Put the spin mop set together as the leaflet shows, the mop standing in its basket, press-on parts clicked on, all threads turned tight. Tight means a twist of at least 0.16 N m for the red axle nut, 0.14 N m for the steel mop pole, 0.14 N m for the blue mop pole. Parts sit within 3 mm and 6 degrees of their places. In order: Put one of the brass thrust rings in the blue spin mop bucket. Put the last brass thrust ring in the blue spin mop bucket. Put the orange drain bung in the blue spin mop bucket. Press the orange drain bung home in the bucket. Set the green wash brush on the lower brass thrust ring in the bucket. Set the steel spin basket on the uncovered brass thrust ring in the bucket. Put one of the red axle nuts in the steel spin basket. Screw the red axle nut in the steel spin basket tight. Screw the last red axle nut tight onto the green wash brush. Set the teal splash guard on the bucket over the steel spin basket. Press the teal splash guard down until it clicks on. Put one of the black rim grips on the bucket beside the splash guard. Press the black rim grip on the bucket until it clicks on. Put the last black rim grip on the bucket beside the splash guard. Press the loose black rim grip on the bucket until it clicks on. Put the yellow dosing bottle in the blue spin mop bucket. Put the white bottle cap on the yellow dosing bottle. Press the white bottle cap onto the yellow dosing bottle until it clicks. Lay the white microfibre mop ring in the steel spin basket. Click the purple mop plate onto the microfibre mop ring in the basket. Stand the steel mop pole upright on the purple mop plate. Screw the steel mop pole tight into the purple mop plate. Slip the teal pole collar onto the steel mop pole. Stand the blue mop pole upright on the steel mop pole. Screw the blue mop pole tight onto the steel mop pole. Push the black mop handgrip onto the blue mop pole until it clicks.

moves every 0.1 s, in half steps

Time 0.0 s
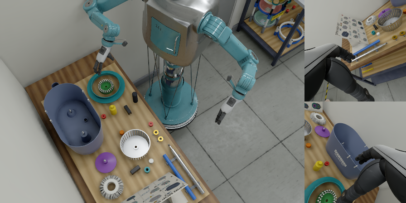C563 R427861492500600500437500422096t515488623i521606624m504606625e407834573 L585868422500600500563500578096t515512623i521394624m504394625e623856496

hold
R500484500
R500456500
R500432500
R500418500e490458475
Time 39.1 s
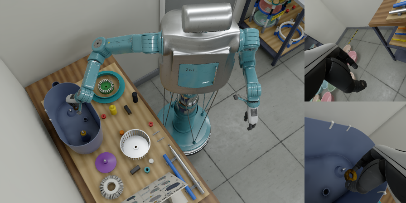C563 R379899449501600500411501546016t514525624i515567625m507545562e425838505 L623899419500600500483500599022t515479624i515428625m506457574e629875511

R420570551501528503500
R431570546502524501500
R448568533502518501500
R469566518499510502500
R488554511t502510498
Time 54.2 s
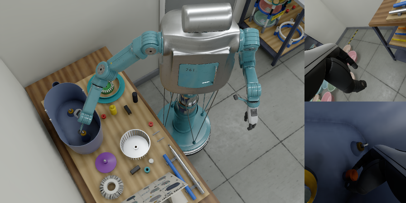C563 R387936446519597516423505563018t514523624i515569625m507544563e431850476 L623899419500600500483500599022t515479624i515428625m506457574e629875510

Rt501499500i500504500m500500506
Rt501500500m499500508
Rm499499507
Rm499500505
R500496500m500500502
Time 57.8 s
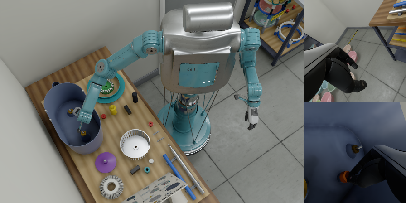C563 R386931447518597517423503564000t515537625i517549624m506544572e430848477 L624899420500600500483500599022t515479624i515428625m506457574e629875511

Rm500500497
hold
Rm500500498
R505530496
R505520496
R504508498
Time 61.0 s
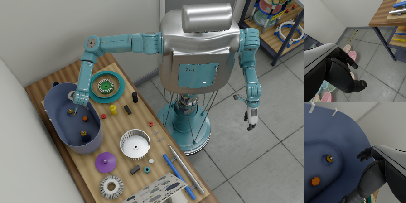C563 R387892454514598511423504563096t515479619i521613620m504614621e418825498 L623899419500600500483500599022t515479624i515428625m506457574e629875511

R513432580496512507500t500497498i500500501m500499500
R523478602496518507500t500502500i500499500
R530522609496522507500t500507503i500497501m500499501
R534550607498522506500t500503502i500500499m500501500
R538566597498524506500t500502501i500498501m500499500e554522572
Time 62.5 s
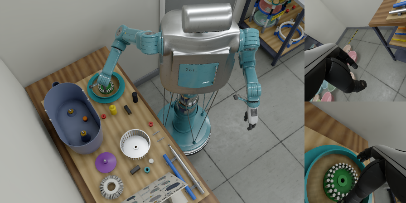C563 R414926505500600499481501598096t515481619i521612620m504613622e454849536 L623899419500600500483500599022t515479624i515428625m506457574e629875510

hold
R499502502
R499518502
R500538500503500499500
R501542498
R500536500t500501501i500498501m500498501
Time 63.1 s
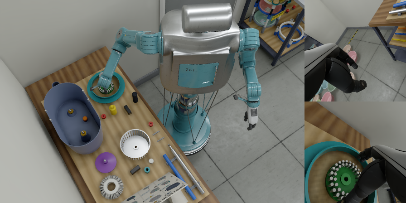C563 R414932505500600501481499598096t515481619i521612620m504613622e454851533 L623899419500600500483500599022t515479624i515428625m506457574e629875510

R502532501i500499500m500499500
R502528501t500505502i500496502m500497501
R500518500t500499500i500501500m499500500
Rt500504501i500498501m500498501
Rt500499500i500501500m500500501
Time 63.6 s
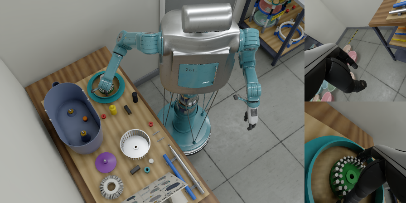C563 R414938505500600501481499598096t515485620i521610622m504611623e455854531 L623899419500600500483500599022t515479624i515428625m506457574e629875510

hold
Rt500500501i500499501m500498501
Rt500503502i500494503m500494502
Rt500504503
Rt500505502i500494502m500495501
Rt500505502i500496502m500496501
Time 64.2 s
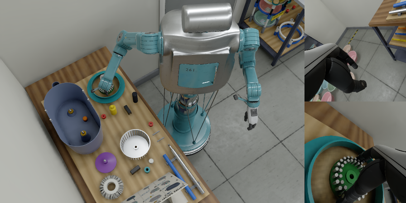C563 R414938505500600501481499598096t515486622i521605624m504605625e455854531 L623899419500600500483500599022t515479624i515428625m506457574e629875510

Rt500501500i500501499m500494500
Ri500503499m500494500
Rt500505501m499500500
Rt500512504i500498501m500500501
Rt501517505i500493502m500498501
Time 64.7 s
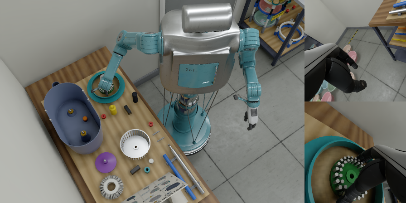C563 R414938505500600500481500598096t515488623i521606624m504604625e455854531 L623899419500600500483500599022t515479624i515428625m506457574e629875510

R500502500t501518505i500492503m501494501
Rt500514503m501492500
Ri500492502
hold
R500502500
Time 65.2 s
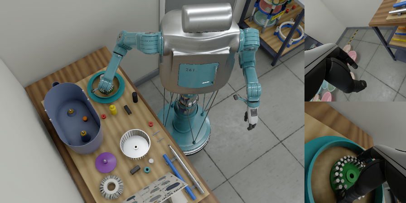C563 R414938505500600501481499598096t515491624i521604625m504603625e455854531 L623899419500600500483500599022t515479624i515428625m506457574e629875510

R500498500
R500478500
R497452498500498500500e491474518
R490434496500494500500e485464524
R481422493500492500500e482462522
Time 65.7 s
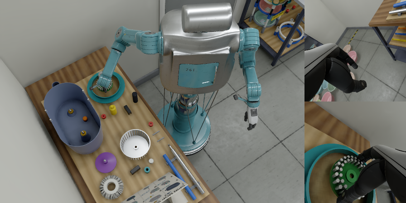C563 R413927504500600501478499598096t515491624i521604624m504603625e453850534 L623899419500600500483500599022t515479624i515428625m506457574e629875510

R473410490500490500500e478458519
R468398487500488500500e473452516
R463394484501486498500e471452512
R460396482501484498500e468454506
R454402468500482500500e463458495
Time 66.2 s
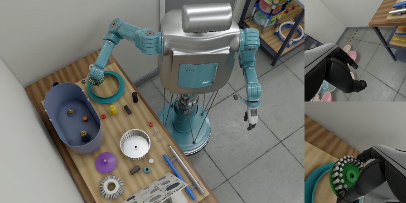C563 R403900500500600501466499594096t515491624i521604624m504603625e446837538 L623899419500600500483500599022t515479624i515428625m506457574e629875511

R448412455500480500500e455464481
R441428439500478500500e446472461
R437444424500474500500i499495502m501493501e442478446
R434462413500474500500e441480436
R435478409500474500500e443482429
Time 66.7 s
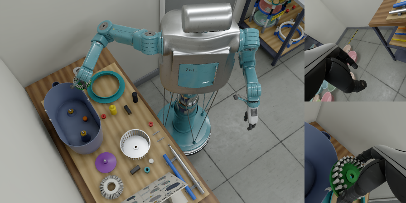C563 R387884481500600500446500584096t515491624i521606624m504603625e432830527 L623899419500600500483500599022t515479624i515428625m506457574e629875510

R433492408500474500500e453494425
R431504411499472502500e463502424
R429530424499472502500
R432558443501474503500
R439574461501478503500
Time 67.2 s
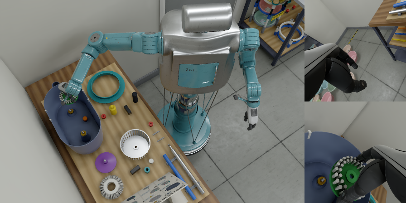C563 R369892461500600502427499569096t515491624i521605624m504603625e422828508 L623899419500600500483500599022t515479624i515428625m506457574e629875511

R449580475499482502500
R468576487497488501500
R484564495499494502500
R496538500
R500514500
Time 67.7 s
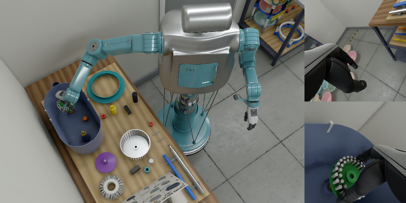C563 R363907458499600501422499563096t515491624i521605624m504603625e421832498 L623899419500600500483500599022t515479624i515428625m506457574e629875511

hold
Rt500511503i498492502
hold
hold
R502500501i499495501
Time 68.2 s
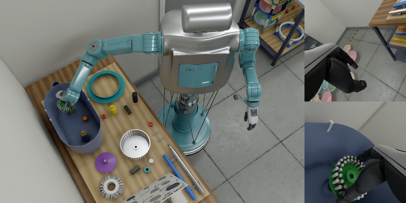C563 R363907458499600501422499563096t515489623i521604625m504603625e421832498 L623899419500600500483500599022t515479624i515428625m506457574e629875511

R502502501
hold
hold
hold
R500520500
R502542501499500497500e502514482
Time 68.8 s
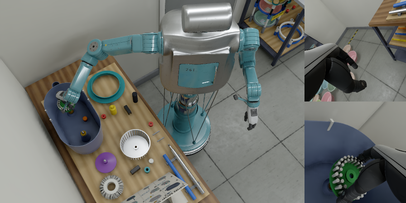C563 R363909458499600501422499563096t515489624i521604624m504603625e421833498 L623899419500600500483500599022t515479624i515428625m506457574e629875511

R502554501500500496500
R500552500
R503548499
R503542499t498512503
R500538500
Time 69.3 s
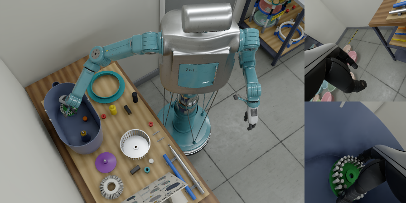C563 R364922459502600501422500563096t515489624i521604624m504603625e424840492 L623899419500600500483500599022t515479624i515428625m506457574e629875510

R500536500
R500536500
R500532500501500498500
R500520500
hold
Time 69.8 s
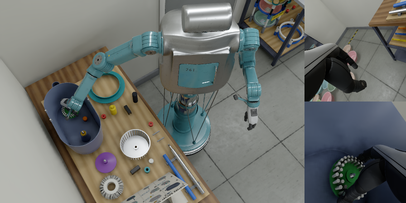C563 R364931458502600502422501563096t514489623i521604624m504603625e427846487 L623899419500600500483500599022t515479624i515428625m506457574e629875511

hold
Rt501512503
Rt500509502i500496501m500494500
Rt500503501i500499500m500498500
Rt499499500i500501500m500501500
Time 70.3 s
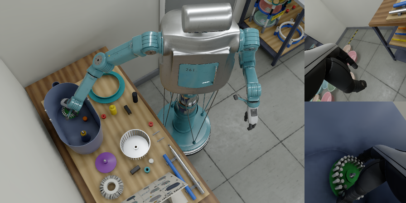C563 R364931459502600502422501563096t515490624i521604624m504603625e427846487 L623899419500600500483500599022t515479624i515428625m506457574e629875511

Rt499498499i500502500m500502500
Rt499499499i500502500m500502500
Rt500499500i500501500m500503500
Rt500494498i500505498m500506498
Rt501494497i500506497
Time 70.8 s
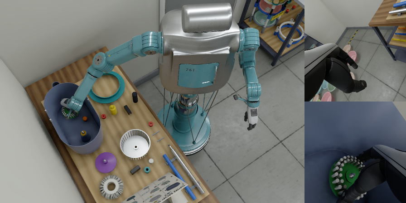C563 R364931459502600502422501563096t514486622i521608623m504608625e427846487 L623899419500600500483500599022t515479624i515428625m506457574e629875511

Rt501496498i500504497
Rt501500499i500501499m500501499
Ri500501499
hold
Ri500502498
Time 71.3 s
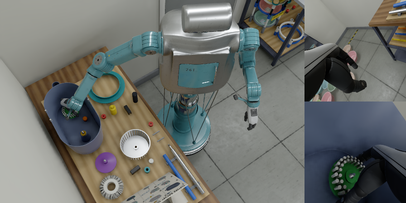C563 R363931459502600502422501563096t515483620i521608623m504611623e427846487 L623899419500600500483500599022t515479624i515428625m506457574e629875511

Ri501503497
Ri501503496
Ri501502497
Ri500501500
hold
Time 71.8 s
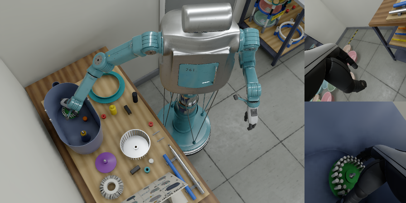C563 R364931459502600502422501563096t515483620i522611620m504611623e427846487 L623899419500600500483500599022t515479624i515428625m506457574e629875511

R500496500
R500478500
R500460500
R499454502
R500460500
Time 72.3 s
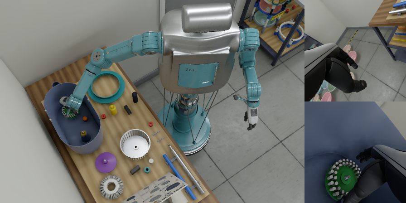C563 R363924459502600502422500563096t515483620i521610622m504611623e424841491 L623899419500600500483500599022t515479624i515428625m506457574e629875511

R500476500
hold
R500500500
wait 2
Rt500501501
Rt500502502i501498502m501499501
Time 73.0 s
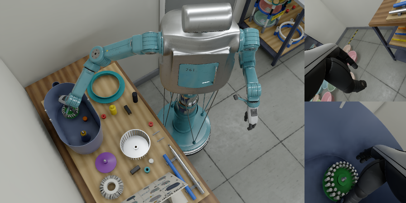C563 R363921459502600502422501563096t515483620i521610622m504611623e424839493 L623899419500600500483500599022t515479624i515428625m506457574e629875511

Rt500504502i502497502m502497501
Rt500505502i502496502m502496502
hold
hold
hold
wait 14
